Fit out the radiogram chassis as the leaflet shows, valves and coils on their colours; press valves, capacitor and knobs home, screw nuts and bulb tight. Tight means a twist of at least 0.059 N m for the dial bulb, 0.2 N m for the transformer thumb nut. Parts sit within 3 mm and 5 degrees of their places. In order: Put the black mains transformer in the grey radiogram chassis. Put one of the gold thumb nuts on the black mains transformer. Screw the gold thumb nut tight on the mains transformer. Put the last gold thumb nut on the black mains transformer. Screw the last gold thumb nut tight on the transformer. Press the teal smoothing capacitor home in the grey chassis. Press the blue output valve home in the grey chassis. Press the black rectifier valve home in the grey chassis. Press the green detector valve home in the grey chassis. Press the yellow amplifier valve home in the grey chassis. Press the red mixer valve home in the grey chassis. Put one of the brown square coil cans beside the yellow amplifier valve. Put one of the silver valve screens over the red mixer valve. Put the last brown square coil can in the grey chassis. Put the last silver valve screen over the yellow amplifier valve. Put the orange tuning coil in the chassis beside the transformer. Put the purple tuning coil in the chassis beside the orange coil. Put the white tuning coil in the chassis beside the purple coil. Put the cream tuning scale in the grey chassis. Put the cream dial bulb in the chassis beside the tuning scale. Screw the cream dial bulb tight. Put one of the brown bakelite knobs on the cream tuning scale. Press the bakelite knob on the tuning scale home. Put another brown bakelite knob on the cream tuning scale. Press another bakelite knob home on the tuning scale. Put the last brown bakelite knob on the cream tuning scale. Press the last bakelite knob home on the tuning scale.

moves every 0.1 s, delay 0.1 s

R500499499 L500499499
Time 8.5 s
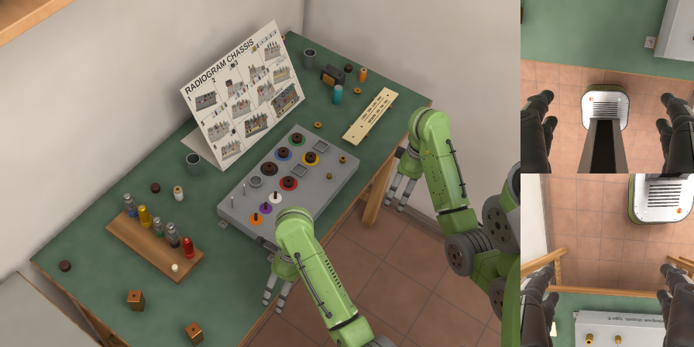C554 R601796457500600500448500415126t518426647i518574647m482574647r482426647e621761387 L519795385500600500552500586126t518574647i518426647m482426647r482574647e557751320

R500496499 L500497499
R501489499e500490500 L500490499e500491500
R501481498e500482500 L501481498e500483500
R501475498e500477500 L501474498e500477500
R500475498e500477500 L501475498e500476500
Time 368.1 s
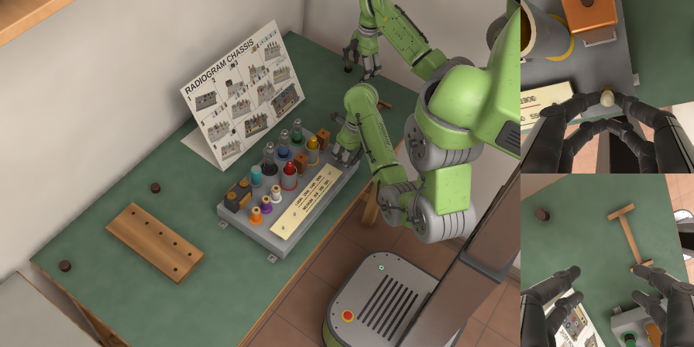C554 R580787562500600500550500414064t519460646i518540646m482540646r482460647e630744508 L567810490500600499585500553010t519513646i518487646m482495643r482504643e586756416

L495498498501533500500
L495498499501531501500
L497498499500520500500
L499498499500508500500
hold
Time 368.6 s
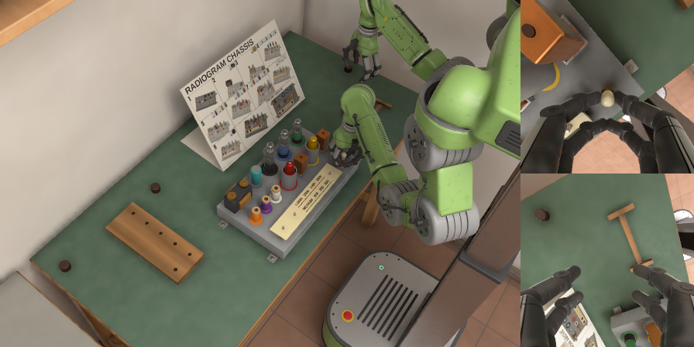C554 R580787562500600500550500414064t519460646i518540646m482540646r482460647e630744508 L565810490501600499599500515010t520513646i518487646m482495643r482504643e586755416

hold
R501507510500493500500t500505500i500495500m500495500r500505500 L500499499t499487495i500519492m500513494r500487494
R501514521500485500500 Lt501500500i500501500m500501500r500499500
R501518528500481500500t500505500i500495500m500495500r500505500 Lt500501500i500499500m500499500r500501500
R501518528501481500500t500505500i500495500m500495500r500505500 Lt500501499i500499499m500499499r500501499
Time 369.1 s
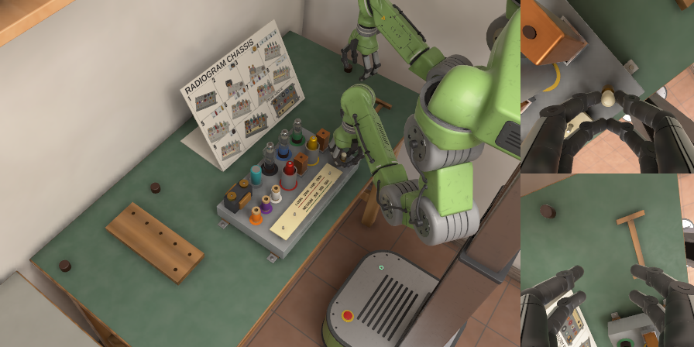C554 R580791569500600499564499423054t519465647i518535646m482535646r482465647e628745512 L565809490500600500599500515014t521515647i518486647m482493644r482506644e586755416

R502518528501480501500t500505500i500495500m500495500r500505500 L501499499t499501499i500498499m500499499r500501499
R502517528501481501500t500501500i500499500m500498500r500502500 L501495499t500502500i500498500m500498500r500502500
R502517528501481501500t500508499i500489498m500489498r500512498 L500476498t499505500i500495501m500492502r500509502
R502518528501481500500t500501500i500498500m500498500r500502500 L498456498500499500500t499504500i500495500m500490502r500511502
R501518527501480500500t500506499i500493499m500493499r500508499 L491446498500497500500m500491502r500510502
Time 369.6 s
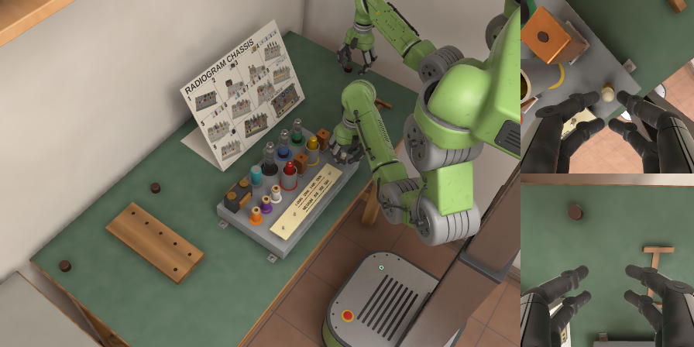C554 R580801584500600499586499449038t519473646i518527646m482526646r482474646e624744522 L565800490500600500599500515023t519520646i518481647m482486645r482514645e586751417

R501517528501481501500t500497501i500503501m500503501r500496501 L483448497500494500500t499500500
R501517528501481501500m500503501 L470455496500490500500m500497501r500503501
R502518528502481501500 L459464495499486500500m500498501
R501518527502481501500t500499500r500498500 L451476495499483500500
R501517525501482501500m500501500 L448484493499481500500r500501500
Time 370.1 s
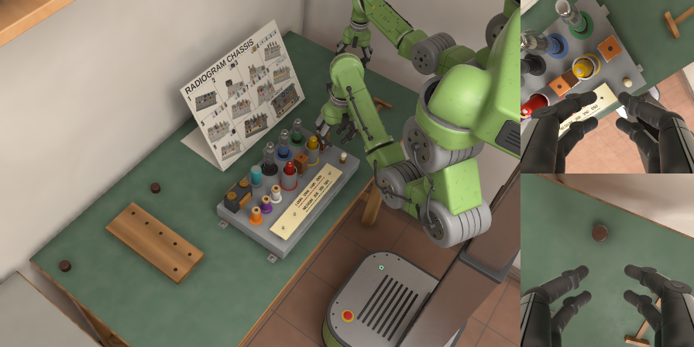C554 R581811599500600499598500480044t519470647i518529646m482529647r482470647e620742533 L548780488501600501594499534025t518520646i518479646m482480646r482520646e582740422

R501519520501485500500 L448490490499481500500
R501522514501489500500 L449491486500481501500
R501520507 L452491480500481501500
R501514502501498501500 L454490474500480501500
R501508499 L457490469500480501500
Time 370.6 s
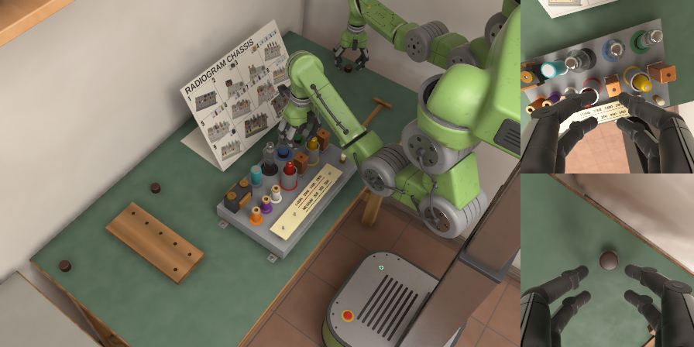C554 R581821606500600499600500496044t519470647i518530646m482530647r482470647e618740540 L523775480501600500577499564025t518520646i518479646m482480647r482520646e573736426

L460491465500481501500
L463493462499482501500
R500498499501500500500 L466496461499482501500
L469507463500483501500
L473519468500486501500
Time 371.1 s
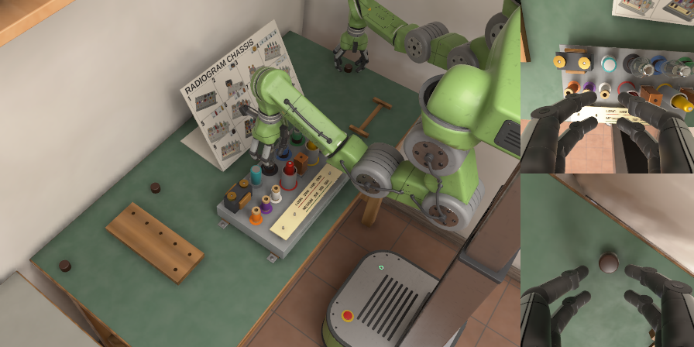C554 R581822606500600500600500496044t519470647i518530646m482530647r482470647e618741540 L504774462501600501553499585025t518520646i518479646m482480647r482520646e567735423

L482528477499490501500e494515496
L490529487499495501500e499512497
L497525494500498500500e501510498
Re499496502 L500517498
L501508499
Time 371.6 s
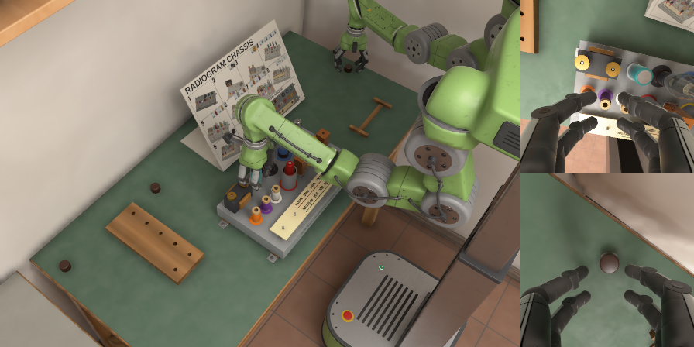C554 R581822606500600500600500496044t519470647i518530646m482530647r482470647e618741540 L499786455501600500544499590025t518520646i518479646m482480647r482520646e566741421

L501502500500500501500
hold
hold
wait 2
R502507500
R503514501
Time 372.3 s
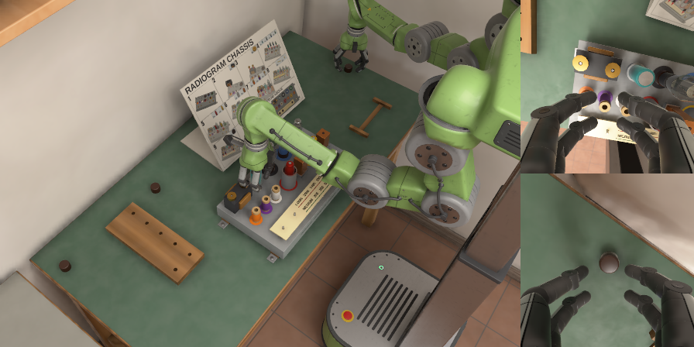C554 R581822606500600500600500496044t519470647i518530646m482530647r482470647e618740541 L499787456500600500544500590025t518520646i518479646m482480647r482520646e566741421

R503515500
R502510500
R501506499
hold
hold
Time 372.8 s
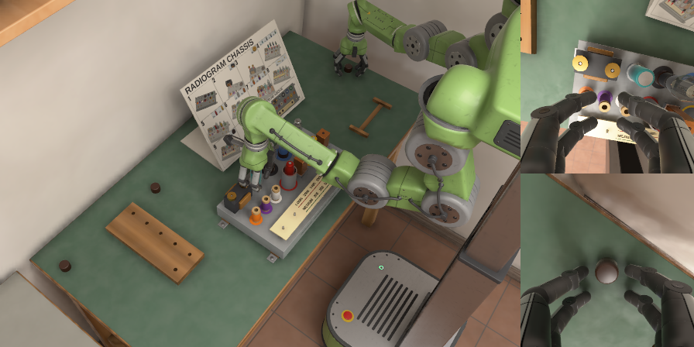C554 R581828606500600500600500496044t519470647i518530646m482530647r482470647e617741542 L499787456500600500544500590025t518520646i518479646m482480647r482520646e566741421

hold
hold
hold
R500498498
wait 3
Rt500506500i500495500m500494500r500506500
Rt500512500i500489500m500488500r500511500
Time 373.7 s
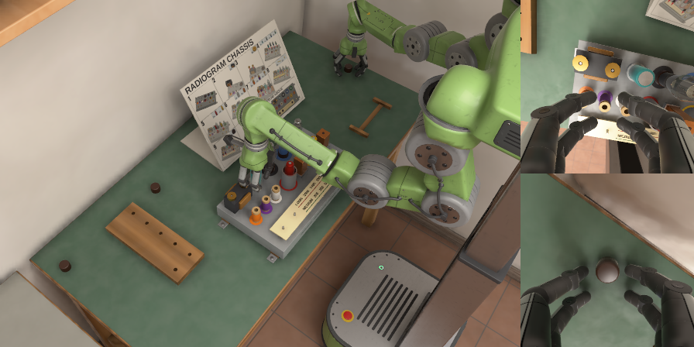C554 R581828606500600500600500496043t519470647i518529646m482530647r482470647e618741542 L499787456500600500544500590025t518520646i518479646m482480647r482520646e566741421

Rt500513500i500488500m500488500r500512500
Rt500505499i500494499m500494499r500506499
Rt500515493i500478491m500479491r500521491
Rt500527486i500462479m500465480r500535480
R500488497t500531483i500457474m500465477r500535477
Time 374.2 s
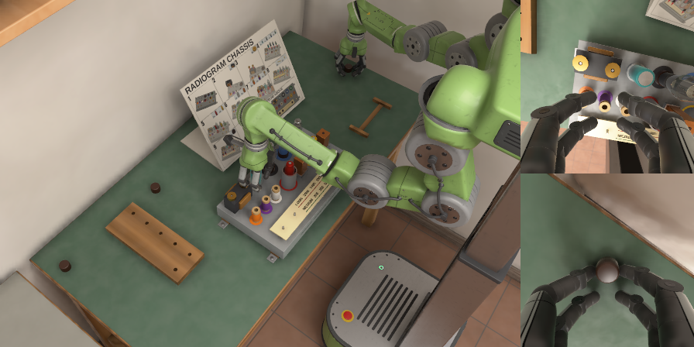C554 R581828606500600500600500496023t519481646i518521646m482508642r482492642e618741542 L499787456500600500544500590025t518520646i518479646m482480647r482520646e566741421

R499466494t500531484i500457475m500474484r500526484
R496452485t500530485i500458476m500475485r500525485
R493453473t500529485
R489463460499499500500t500528486i500459478m500476485r500524486
R485473452t500527487i500460479m500477486r500523487
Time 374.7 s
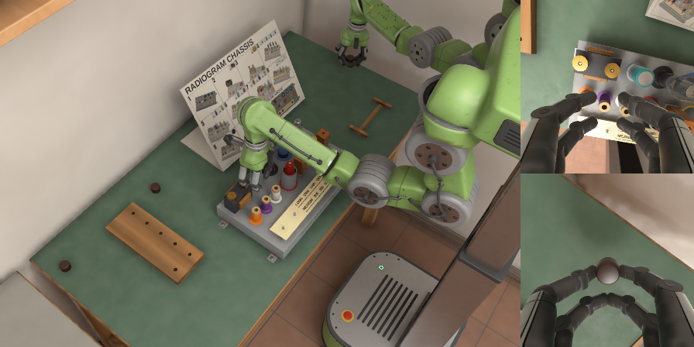C554 R579811599500600501600501496022t519482646i518520645m482505641r482495641e621742531 L499787456500600500544500590025t518520646i518479646m482480647r482520646e566741421

R484482447i500461480m500478487r500522487
R483486445t500526487i500462480m500479487r500521487 L500500499
R483487445t500525488i500463481m500480488r500520488
R483487444t500524489i500464482
R485487443m500481489r500519489
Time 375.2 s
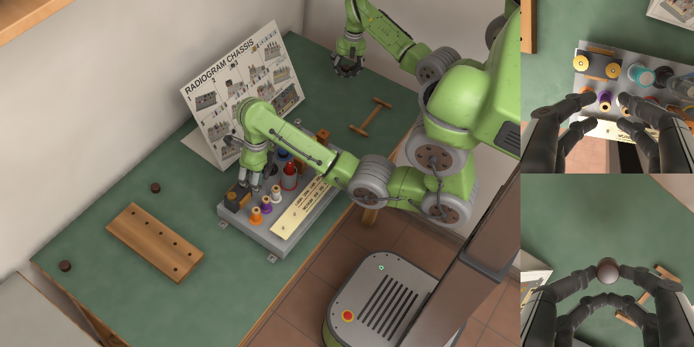C554 R572802575499600501600501497022t519482646i518520646m482505641r482495641e623745516 L499787455500600500544500590025t518520646i518479646m482480647r482520646e566741421

R485487443
R486487444
R487487443
R487487443i500465483m500482490r500518490
R488487443
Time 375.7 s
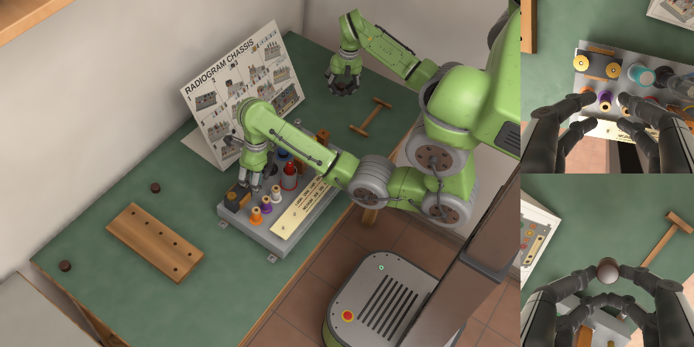C554 R564795544500600501600500497022t519482646i518520646m482505641r482495641e629746500 L499787455500600500544500590025t518520646i518479646m482480647r482520646e566741421

R489487443
R490487443t500523490
R491486443
R492486443
R492486442i500466484r500517490
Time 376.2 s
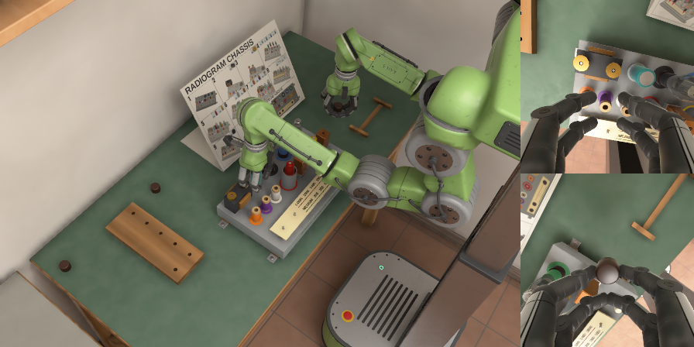C554 R559789516500600501600500497022t519482646i518520646m482505641r482495641e631744493 L499787455500600500544500590025t518520646i518479646m482480647r482520646e566741421

R492487442m500483490
R492490442t500523490r500517491
R492496442i500467484m500483491
R493508446
R495523454499501500500
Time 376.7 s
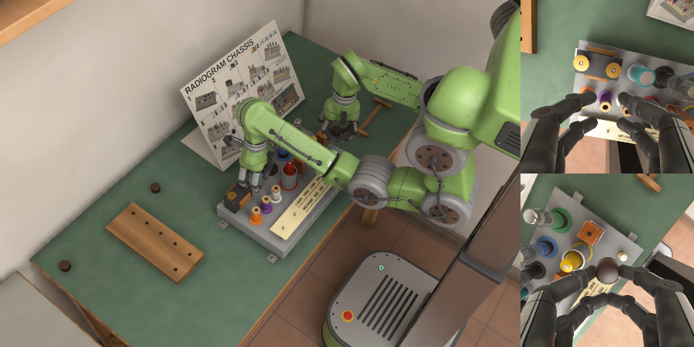C554 R555784487500600501600500497022t519482646i518520646m482505642r482495642e629744487 L499787455500600500544500590025t518520646i518479646m482480647r482520646e566741421

R497533466
R498536480499500500500t500522490i500468485m500484491r500516491
R500531491
R501524497
R501514499
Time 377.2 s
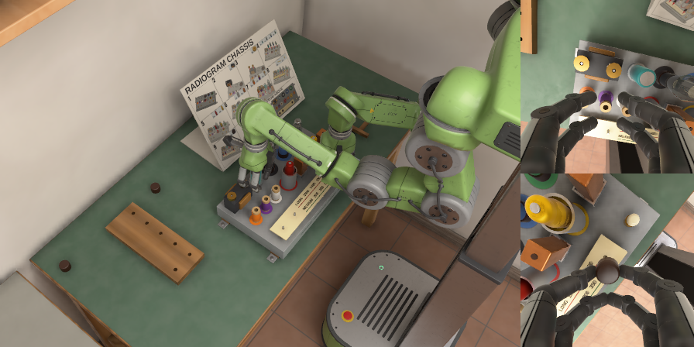C554 R553800474501600501600499497022t519482646i518520646m482505642r482495642e628753485 L499787455500600500544500590025t518520646i518479646m482480647r482520646e566741421

R501506499
hold
hold
hold
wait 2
R502500501
